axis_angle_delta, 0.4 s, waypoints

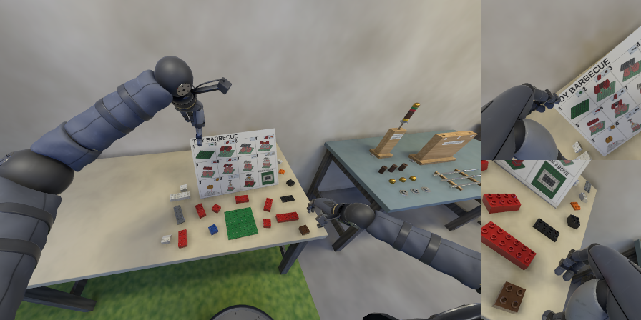R 432 -369 53, 1 1 -100, 100 3 1, 51, tips 15 14 124, 24 80 125, 6 80 125, -10 40 66, -21 39 60. L 608 58 395, 0 0 -100, -100 0 0, 96, tips 15 12 123, 21 -106 124, 4 -106 125, -13 -107 122, -28 -104 102. Base. Head -8 41. Camera 133 -12 680, 74 -10 -66, -13 -99 0

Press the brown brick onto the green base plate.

right position: -0.8 1.4 0.0; rotation: -0.01 0.00 1.00 23.7; gripper: 5.1; thumb: 0.0 -0.1 0.0; index: 0.0 0.0 0.0; middle: 0.1 0.0 0.0; ring: 0.0 -0.1 0.1; little: 0.0 0.0 0.0
left position: 0.0 0.0 0.0
